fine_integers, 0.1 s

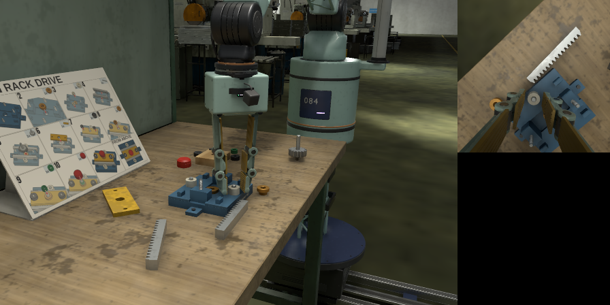R 1019 30 53, 0 0 -100, 65 -76 0, 38. Base. Camera 1849 387 401, -87 -39 -30, -41 91 1
101938,2988,5321,29469,10791,17,3770,0,0,0

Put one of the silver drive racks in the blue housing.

102028,3029,6821,29422,10920,17,7771,-5,4,1
